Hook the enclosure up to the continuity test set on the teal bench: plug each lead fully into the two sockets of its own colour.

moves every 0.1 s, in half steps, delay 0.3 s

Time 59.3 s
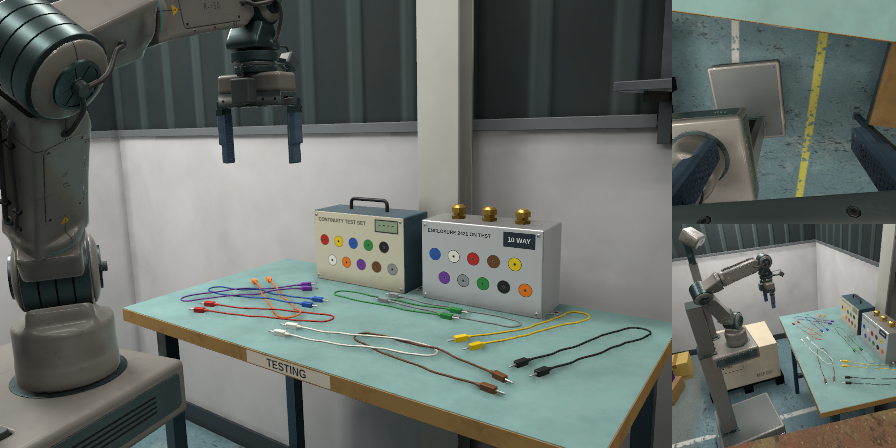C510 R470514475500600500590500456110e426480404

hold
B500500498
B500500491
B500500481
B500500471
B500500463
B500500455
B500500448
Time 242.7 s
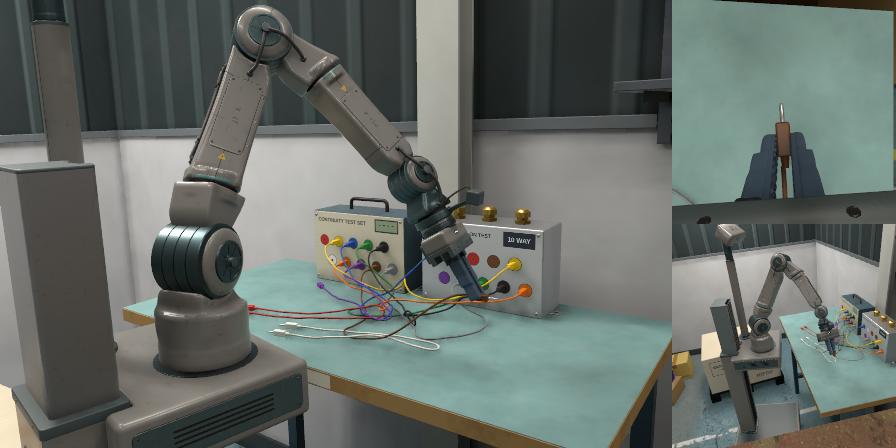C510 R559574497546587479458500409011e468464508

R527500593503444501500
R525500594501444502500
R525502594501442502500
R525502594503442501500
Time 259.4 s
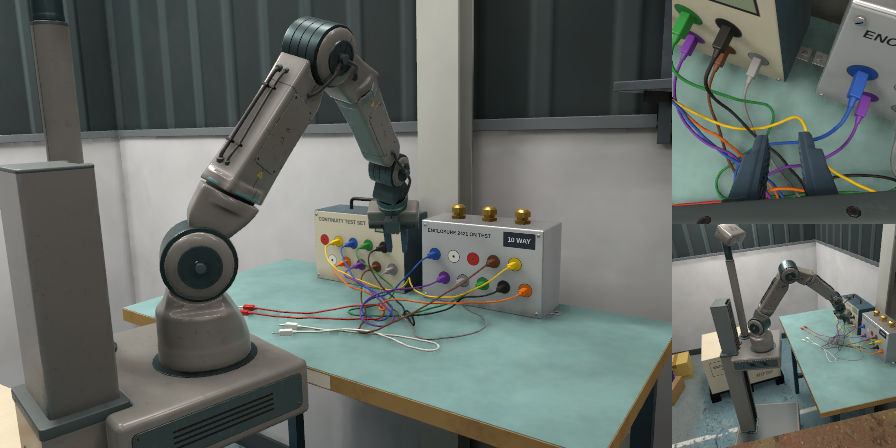C510 R529574585509587549599499484024e494471494

R375500495501438502500
R373500496501438502500
R375500495500440500500
R377502495500440500500
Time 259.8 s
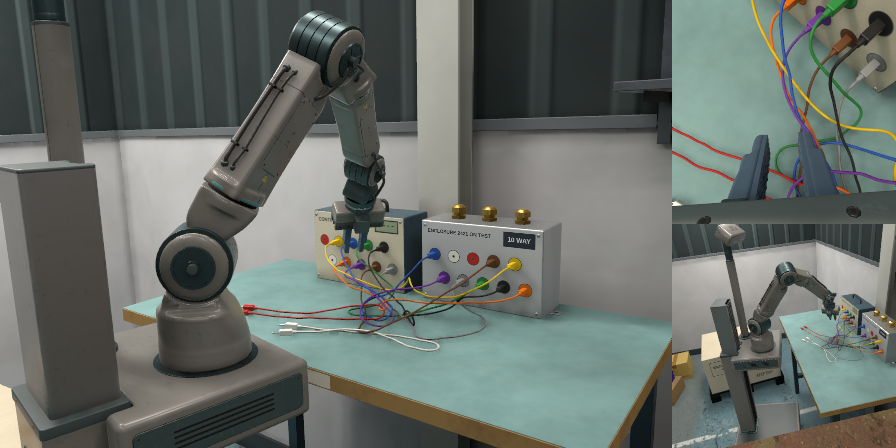C510 R503574584486587548596500529024e497471486

R377508495501440502500
R385516493501440502500
R400528493500446500500
R416538494500452500500
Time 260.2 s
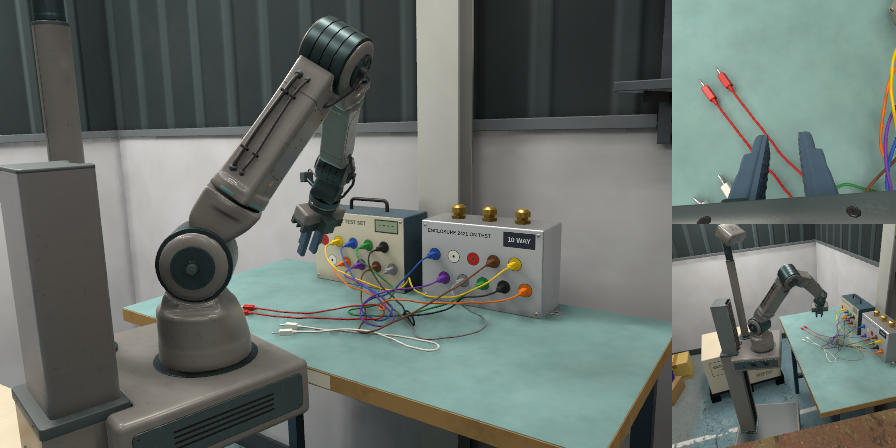C510 R476574582467587536573499568024e500474487

R434550495498460501500
R448558497498468501500
R461556500500480500500
R470548503501490502500
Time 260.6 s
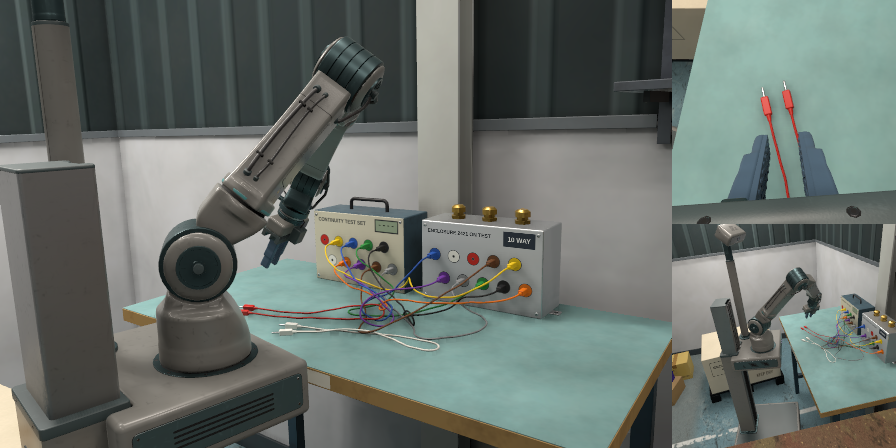C510 R455581580455587520541500591024e505480497

R483528501
R496508502500498500500
hold
hold
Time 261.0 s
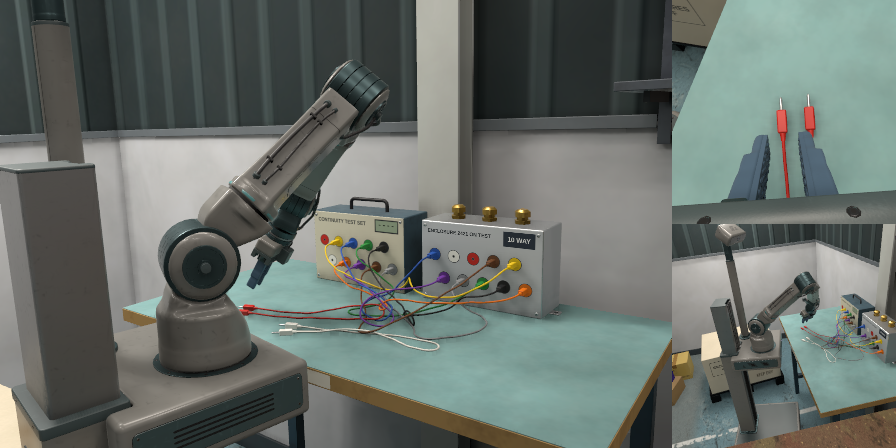C510 R447593580452586514528501596024e508488509

R496520500500504500500
R488542499500506500500
R483556501500506500500
R481558502
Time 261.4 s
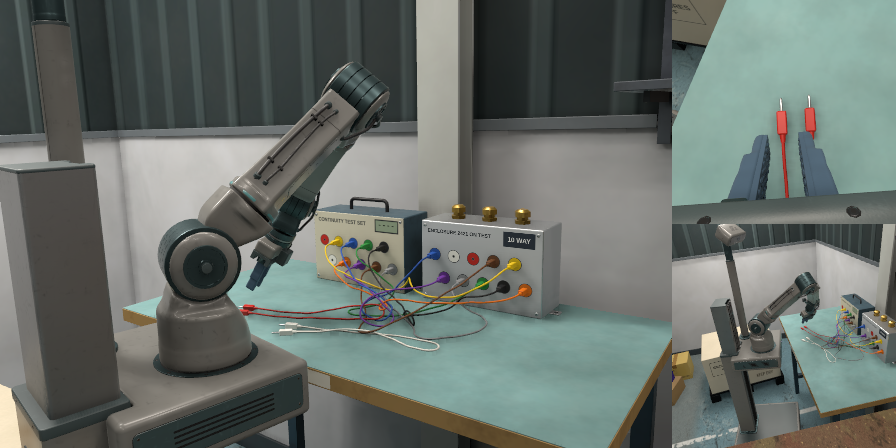C510 R447593580452587514528500596024e508489510

R481552502500502500500
R485538505
R493520503
hold
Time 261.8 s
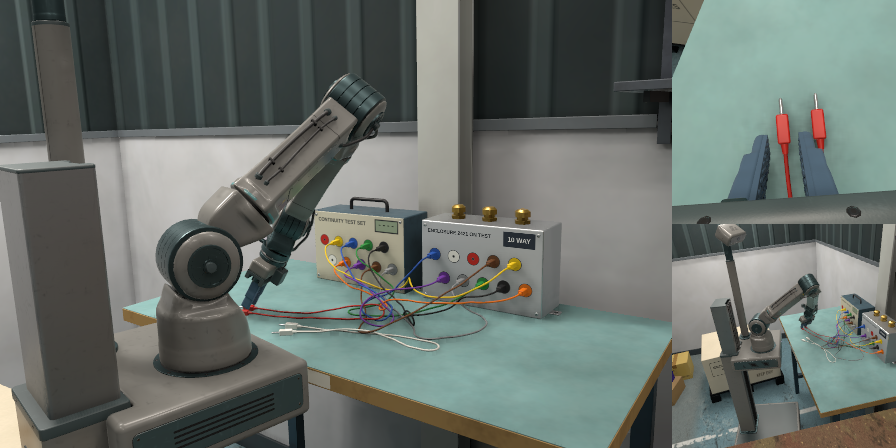C510 R443605580452586515531500595024e507493517

hold
hold
R500500500499500498477
hold
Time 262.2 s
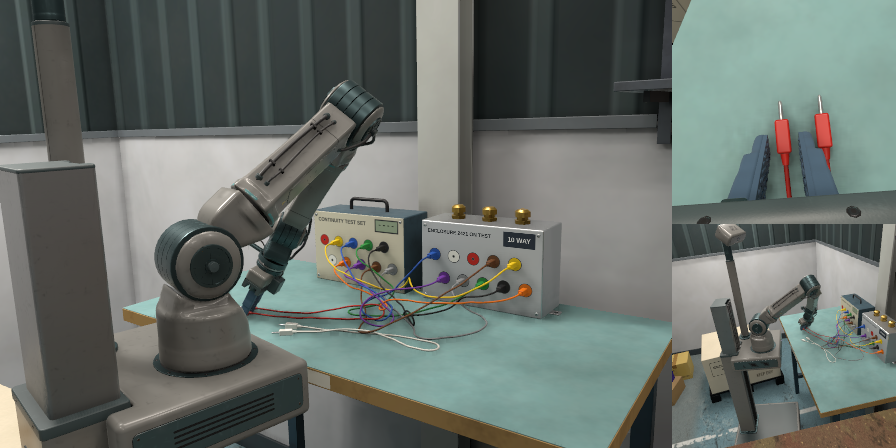C510 R442609581452586516531500595024e506496522

hold
hold
hold
hold
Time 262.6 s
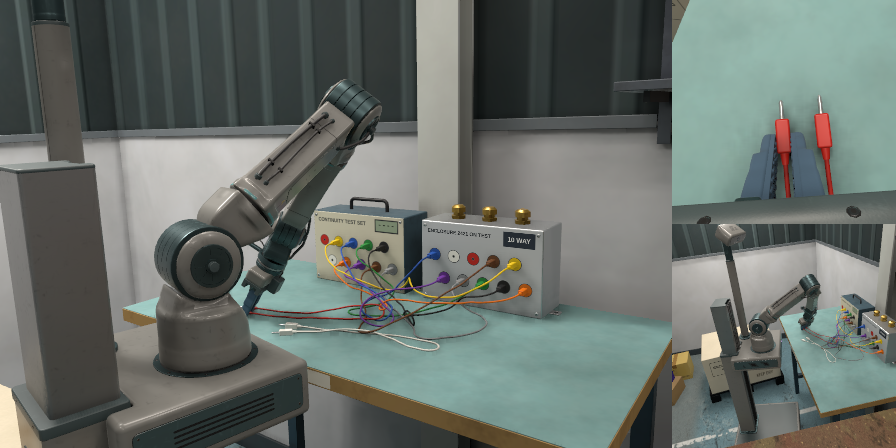C510 R442609581453587515531500595011e505495522

R509476496
R523448492501502502500
R533422491501508502500
R541406493500516500500
R550396495500526500500
R564394495500536500500
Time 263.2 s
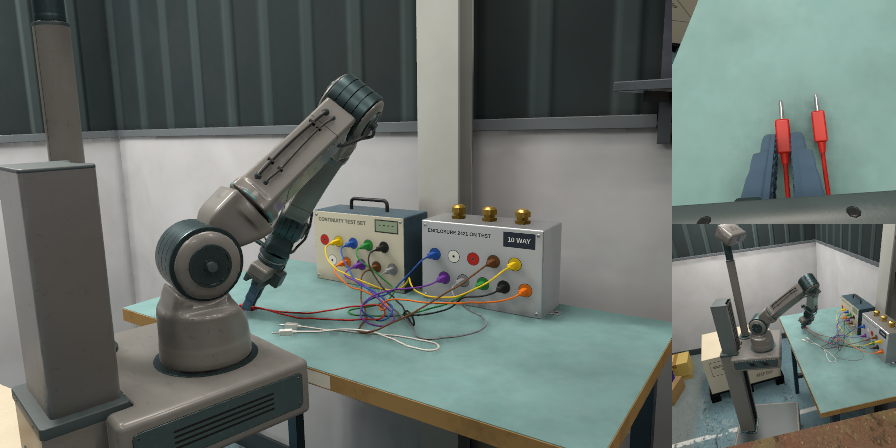C510 R444604580453587516532500595011e506492517

R583406493500544500500
R599424490501550502500
R614450485501554502500
R626472482500556500500
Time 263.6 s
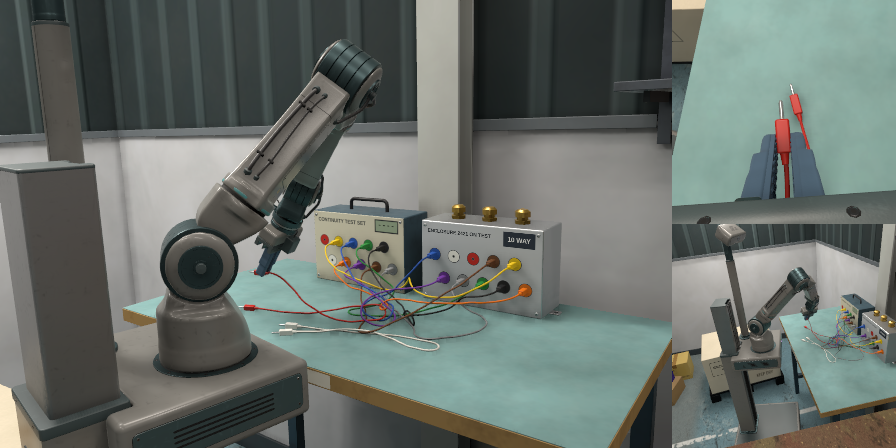C510 R455582579457587525550500587011e503479497

R630488481500556500500
R631498480500554500500
R632500477500554500500
R632500477499554498500
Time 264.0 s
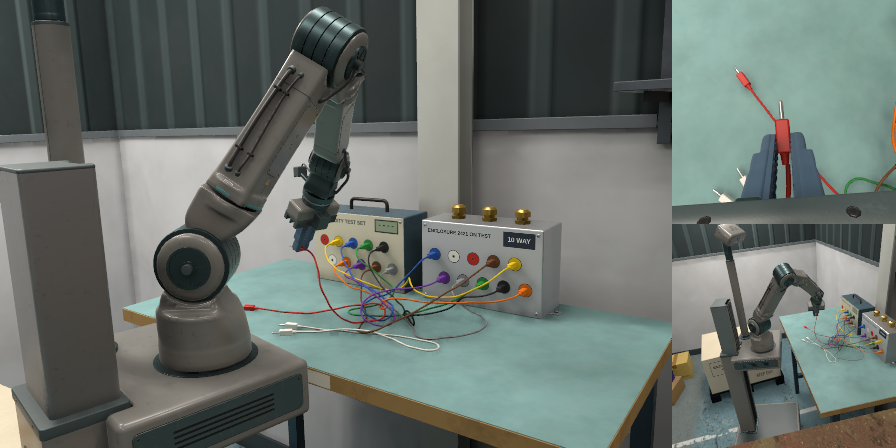C510 R479570576470587540579500561011e497471480

R631500478499554498500
R630502476500554500500
R632502475500554500500
R631502478499554498500
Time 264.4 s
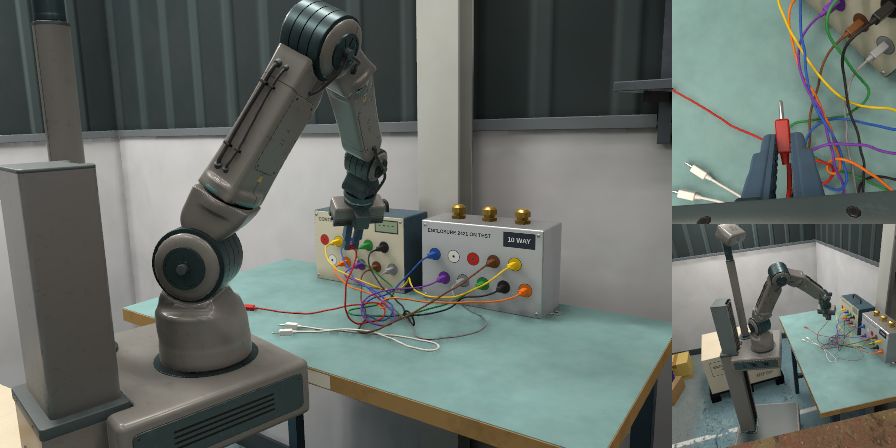C510 R508570572488587549597500524011e494469474

R629502483497556499500
R623502490497554499500
R603502499499546498500
R581504509499538498500
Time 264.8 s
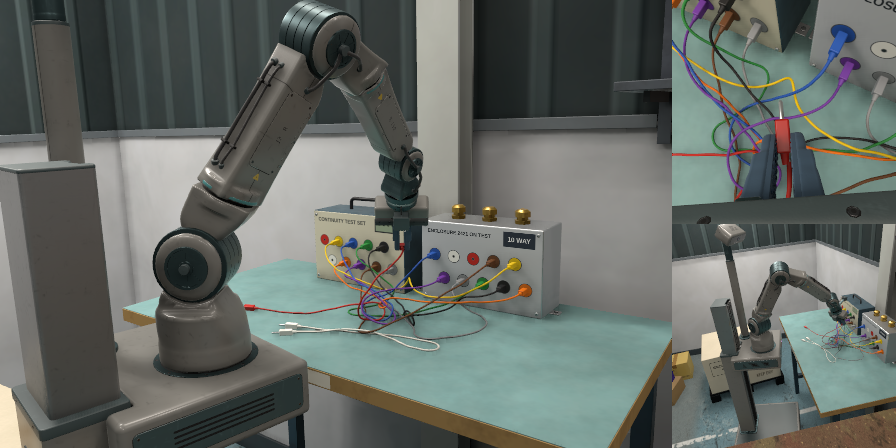C510 R537570568508586550599500483011e494469477

R567520516499532498500
R557540520500526500500
R538548516500516500500
R515544509
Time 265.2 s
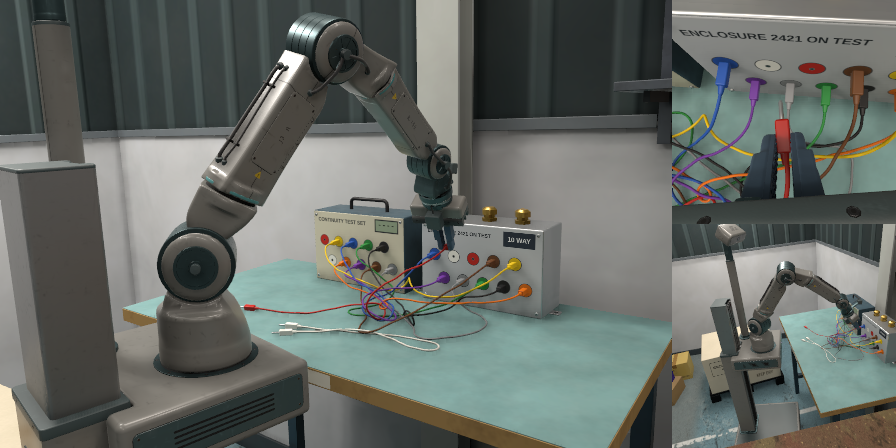C510 R560570567525587543586500449011e496471488

R499524503
R498508501
hold
hold
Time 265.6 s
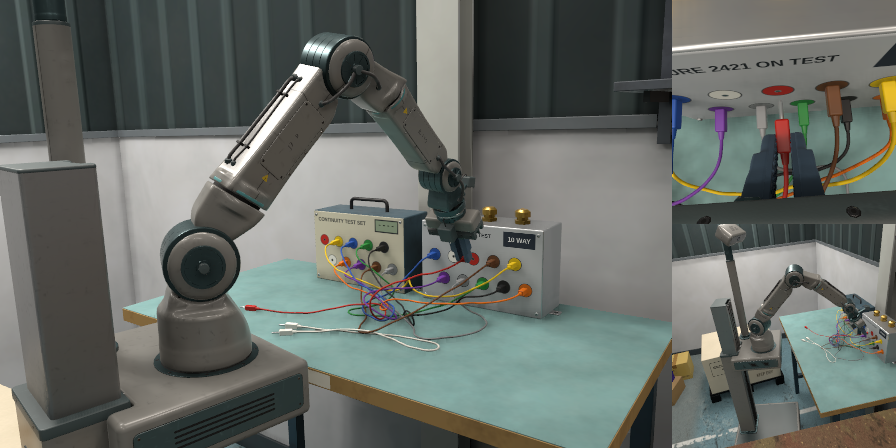C510 R569579571531587539579500439011e501477497

R500498504
R501498508
R508502512
R511506515
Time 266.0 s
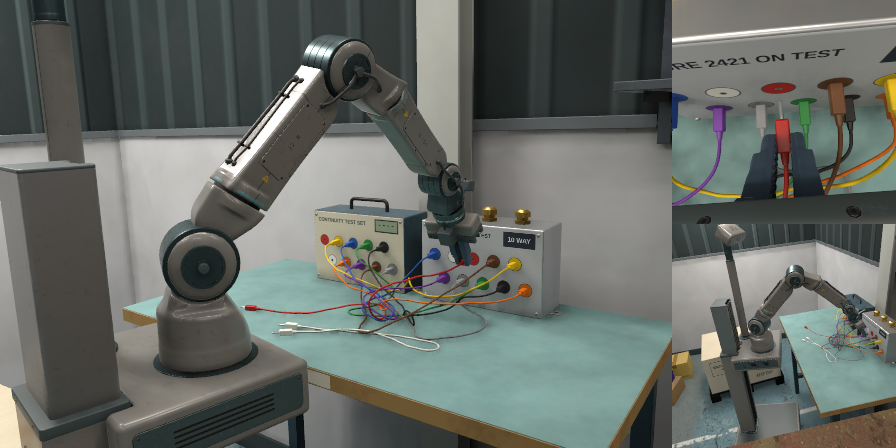C510 R568580571531587539579500439011e501477497

R511504515
R509502511
hold
R502500504
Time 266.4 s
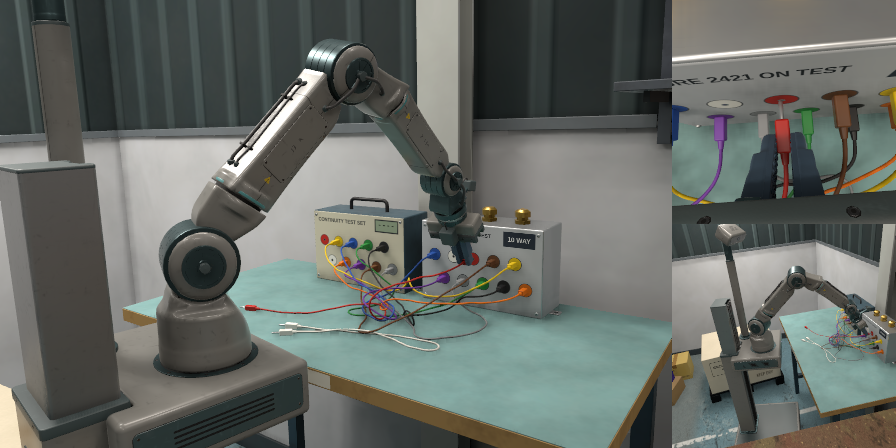C510 R570580574531587539579500439011e502479499

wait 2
R508500512
R515500519
R519500522
R519502522
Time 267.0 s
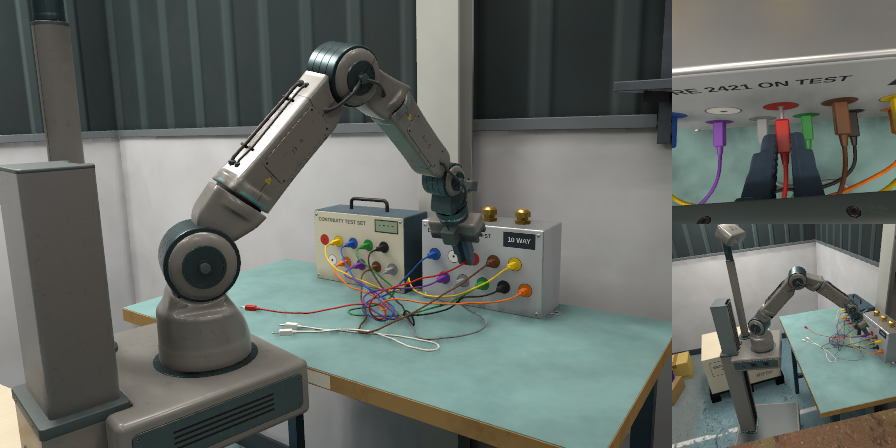C510 R571580575531587539579500439011e503480500

R519502522
hold
hold
R505500506
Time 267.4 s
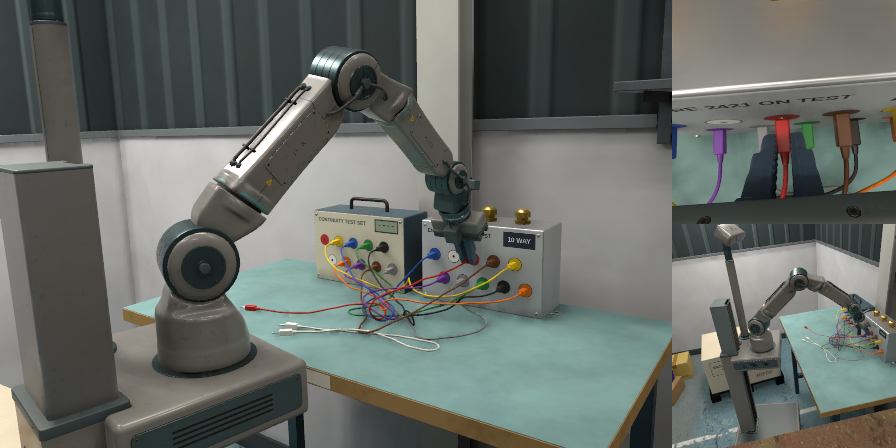C510 R573580577530588538579500439011e504482502

R499500498
R498500496
hold
hold
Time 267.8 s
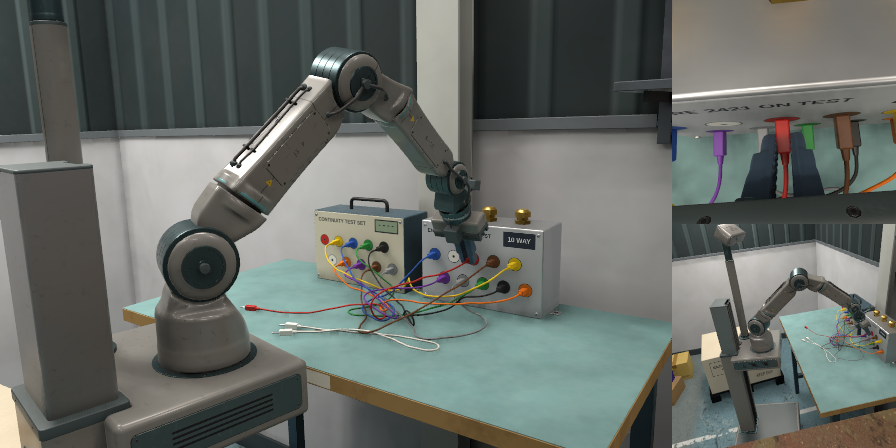C510 R573580577530587538579500439011e504482502

R498498501500500500510
R500498500500500500509
R500498500
hold
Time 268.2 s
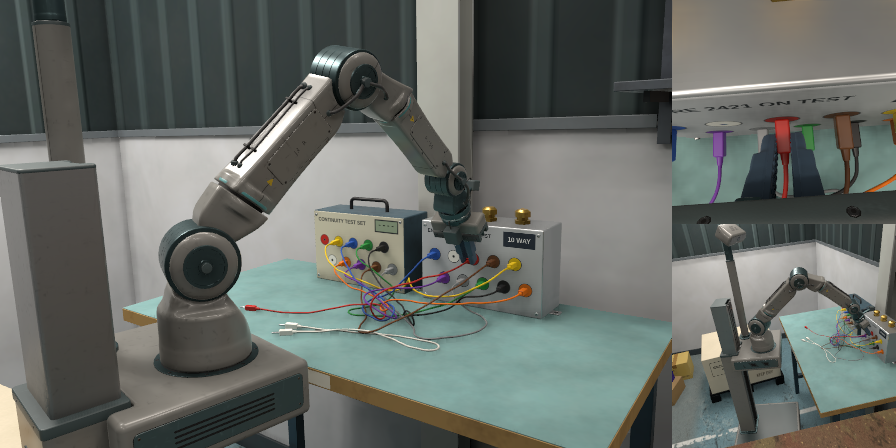C510 R573581577531587539579500439011e504481502

hold
hold
hold
R491478491500498500500
R477454479500494500504
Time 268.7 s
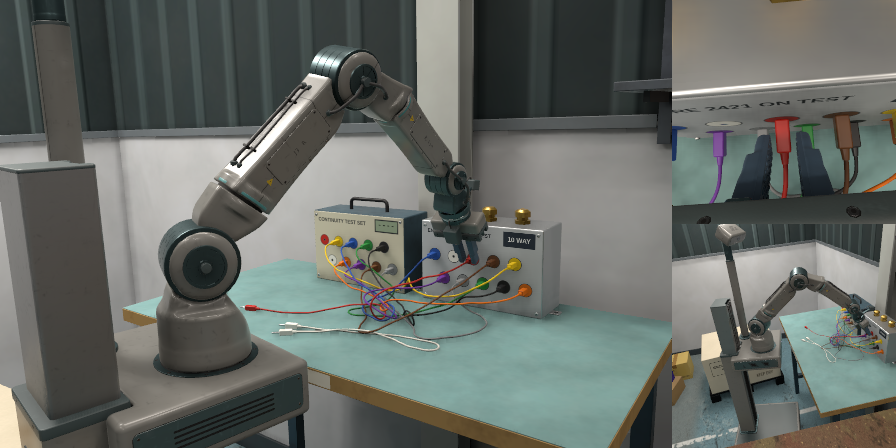C510 R573580577531587539579500439020e504481501

R457450473500480500500
R441462476500466500500
R432480481500454500500
R422492483500444500500
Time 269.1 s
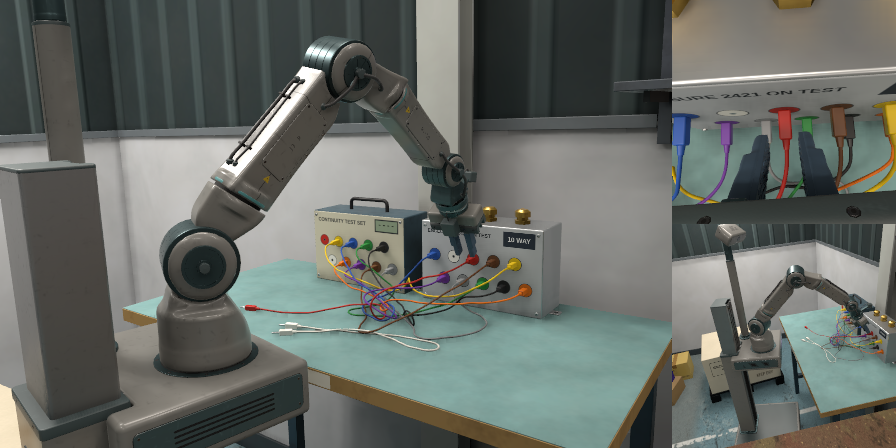C510 R569574574529587541581500442024e501478498

R416496485501442502500
R413498483501440502500
R408500482500438500500
R408500481501438502500
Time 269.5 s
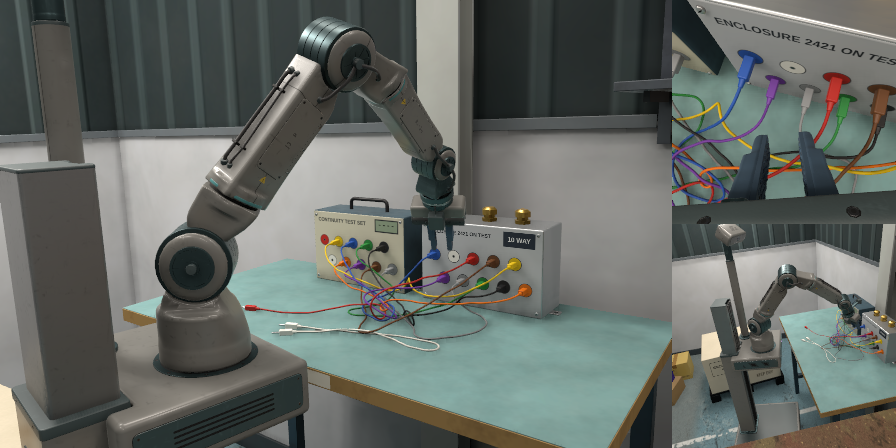C510 R554570569513587548597499475024e500474483

R407500479501440502500e517518446
R406500477501440502500e516518453
R406500477500438500500
R407500479500438500500
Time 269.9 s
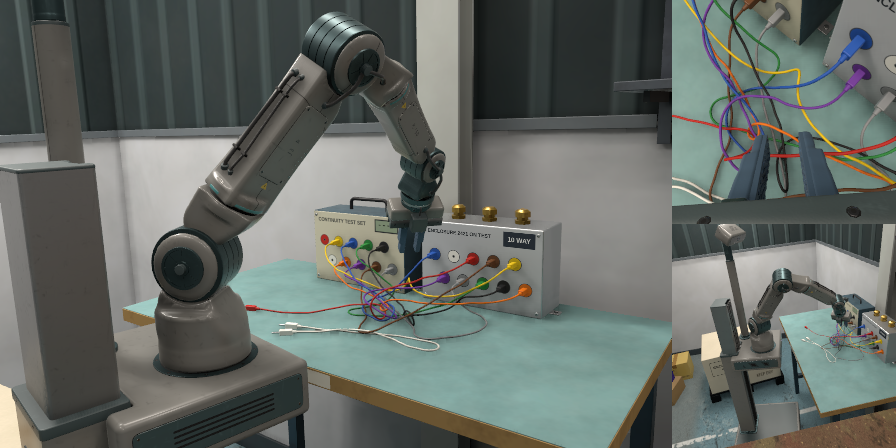C510 R534570564490587548598500520024e503475471

R408500476501440502500
R410502475501440502500
R411508474500440500500
R411514474500440500500
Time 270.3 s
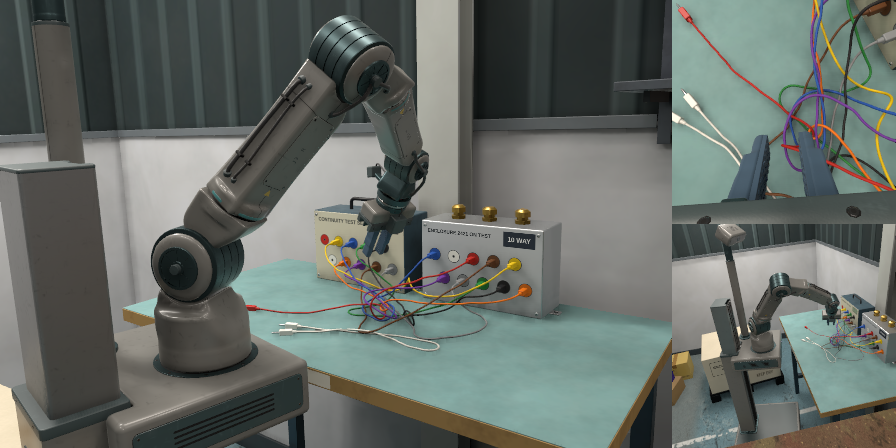C510 R513571559470587539579500562024e505478463

R413526474500440500500
R418540474500440500500
R426564479498446501500
R437584482498454501500
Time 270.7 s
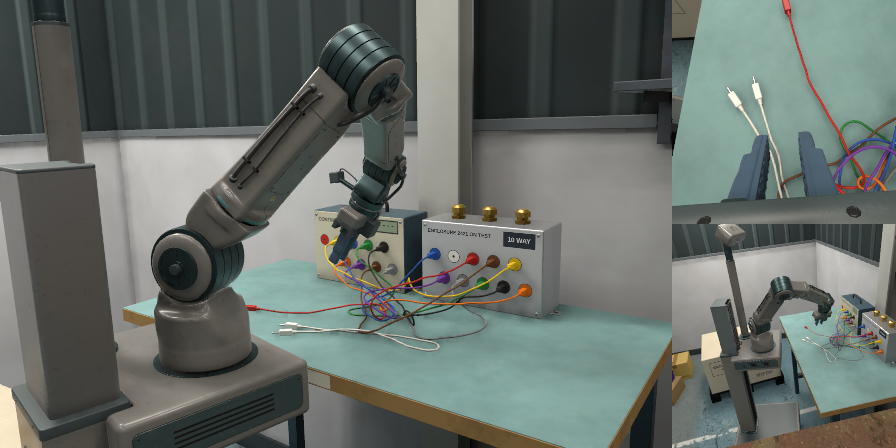C510 R494573552456587522543500590024e509481462

R451576489500468500500
R468554493500484500500
R485528496
hold
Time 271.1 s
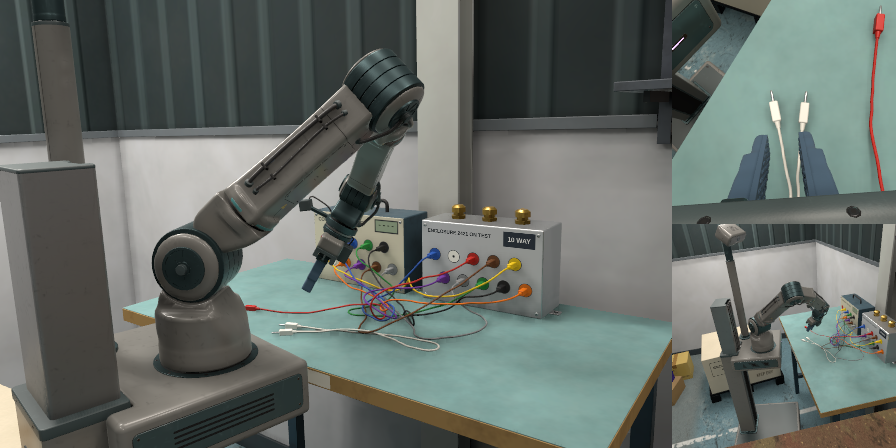C510 R479588548450587503506500600024e517489471

hold
hold
hold
R493520499500498500500
R484542499500496500500
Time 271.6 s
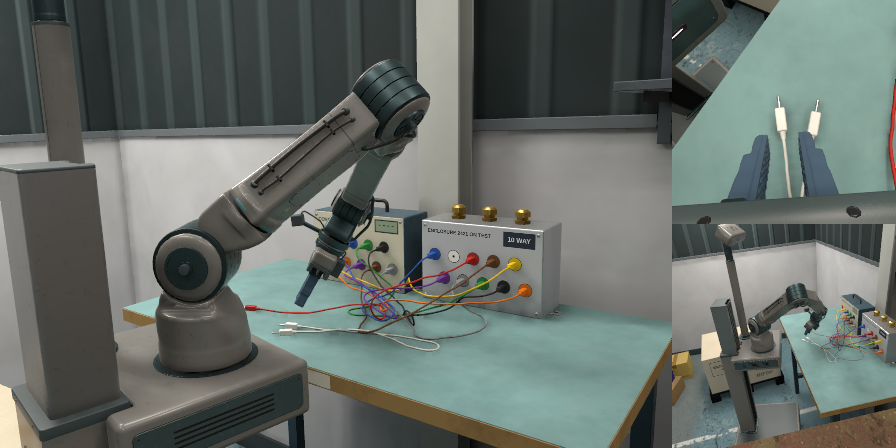C510 R476593547450587501502500600024e520492476

R477554497500496500500
R472558497500496500500
R475552498
R482540499
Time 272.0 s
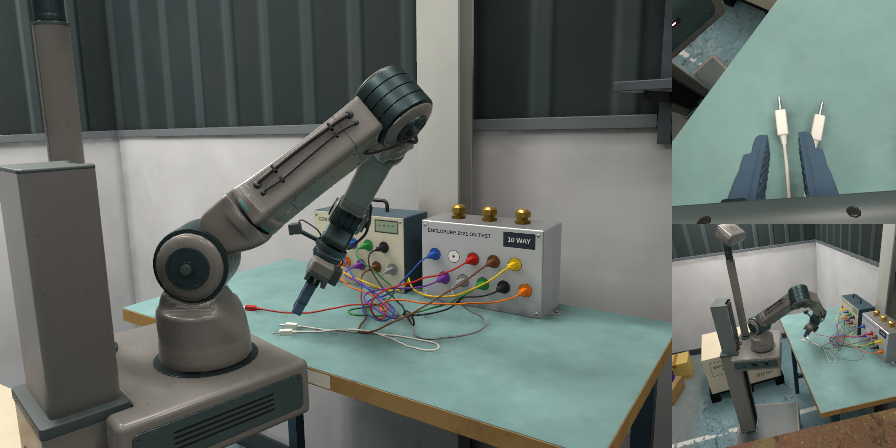C510 R474599547450587500500500600024e521494478

R491520500
hold
hold
R500500500500500500476
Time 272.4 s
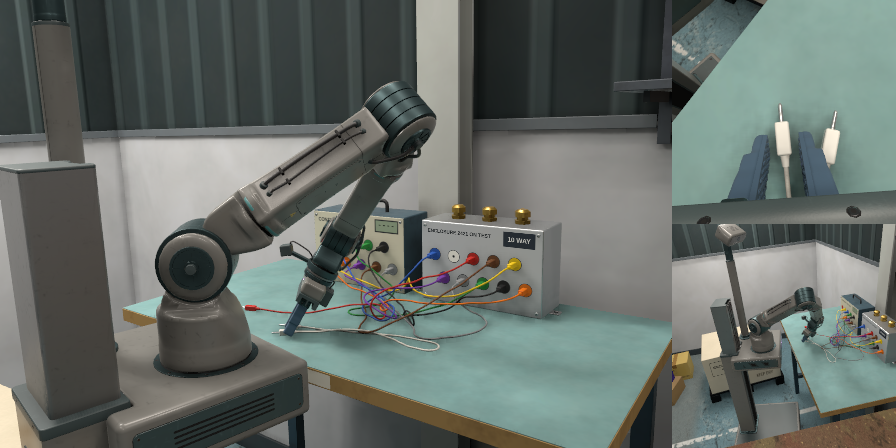C510 R469609546450587499499500600024e524499486

hold
hold
hold
hold
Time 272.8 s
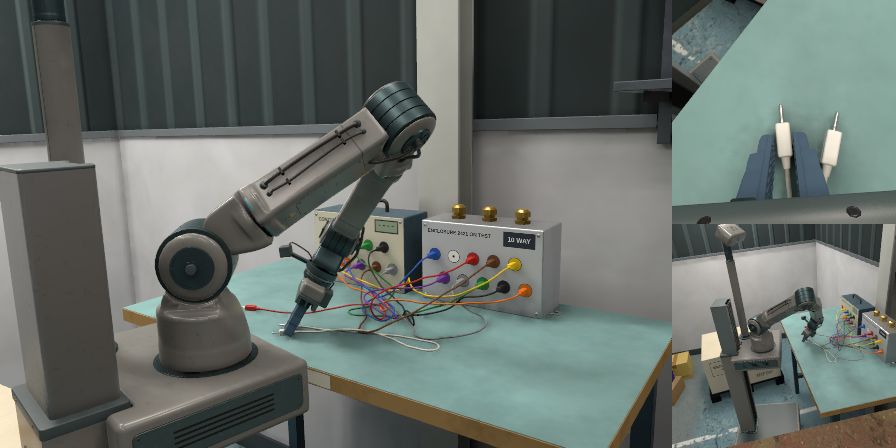C510 R469609546450587499499500600011e524499486

hold
R513476500
R525446502500502500500
R534420502500510500500
R542404510500520500500
R550396519501534502500
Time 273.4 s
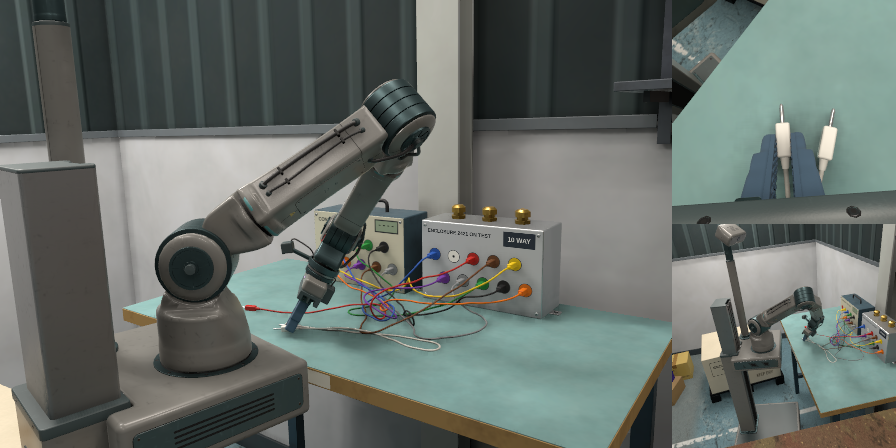C510 R471606546450587499499500600011e523498485

R559396524501548502500
R567412527500556500500
R572434529500560500500
R577456529501562502500
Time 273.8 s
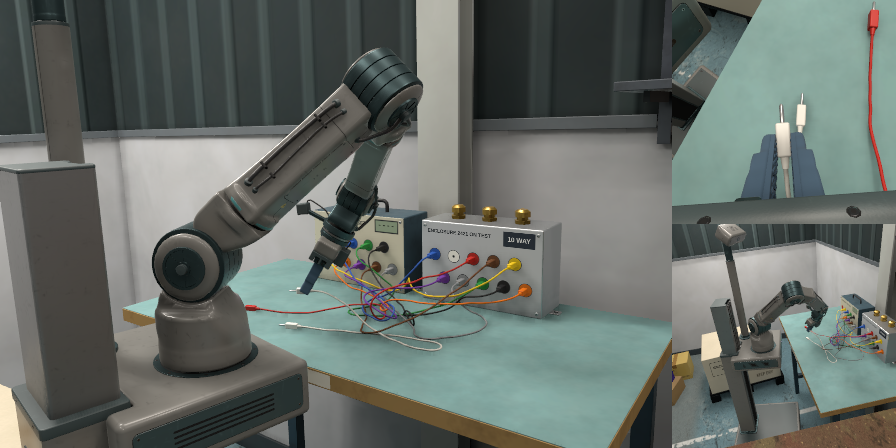C510 R481585549451587510519500598011e517488471

R579472528501562502500
R579484528500560500500
R579492528500560500500
R580496525500562500500
